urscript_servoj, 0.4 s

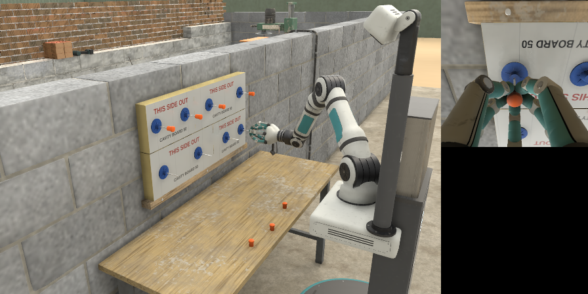R joints 45 40 104 -51 -65 -9, 685 -373 241, 100 0 0, 0 58 81, 12, tips 0 -15 144, 14 -4 144, 8 12 145, -8 11 144, -13 -5 144. Torso joints 453. Base. Camera -205 1345 882, 50 -79 -35, -85 -53 -2
servoj([0.7825, 0.7050, 1.8066, -0.8863, -1.1399, -0.1491])
rq_move(235)
set_thumb([0.000, -0.015, 0.144])
set_index([0.014, -0.004, 0.144])
set_middle([0.008, 0.012, 0.145])
set_ring([-0.008, 0.011, 0.144])
set_little([-0.013, -0.005, 0.144])
set_torso([0.453])
set_base([0.000, 0.000, 0.0000])

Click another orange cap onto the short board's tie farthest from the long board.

servoj([0.8056, 0.6786, 1.8558, -0.8996, -1.1666, -0.1621])
rq_move(228)
set_thumb([0.000, -0.018, 0.144])
set_index([0.017, -0.005, 0.144])
set_middle([0.010, 0.015, 0.144])
set_ring([-0.009, 0.013, 0.144])
set_little([-0.016, -0.007, 0.144])
set_base([0.001, 0.000, 0.0010])
